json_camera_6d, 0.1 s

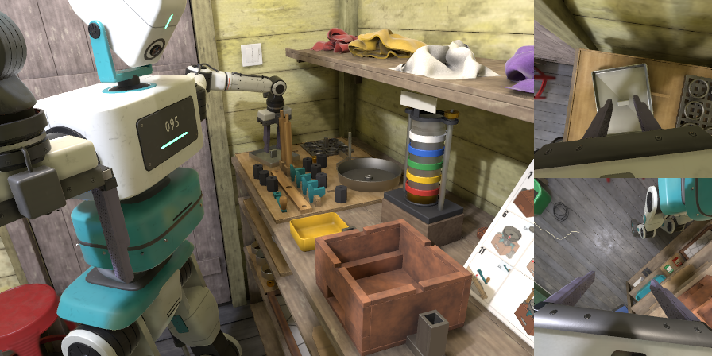R -212 133 403, 7 91 40, 61 -36 71, 128. L 24 -124 1560, -4 83 55, 84 -27 47, 48. Base. Camera 1403, -7 -92 -40
{"right": {"position": [-0.212, 0.133, 0.403], "rotation": [-0.792, -0.192, 0.580, 0.607, -0.357, 0.710], "gripper": 0.128}, "left": {"position": [0.024, -0.124, 1.560], "rotation": [-0.540, -0.485, 0.688, 0.840, -0.272, 0.469], "gripper": 0.048}, "base": [0.000, 0.000, 0.000]}

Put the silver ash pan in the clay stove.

{"right": {"position": [-0.212, 0.133, 0.403], "rotation": [-0.792, -0.192, 0.580, 0.607, -0.357, 0.710], "gripper": 0.128}, "left": {"position": [0.026, -0.109, 1.567], "rotation": [-0.541, -0.484, 0.688, 0.840, -0.272, 0.469], "gripper": 0.048}, "base": [0.000, 0.000, 0.000]}
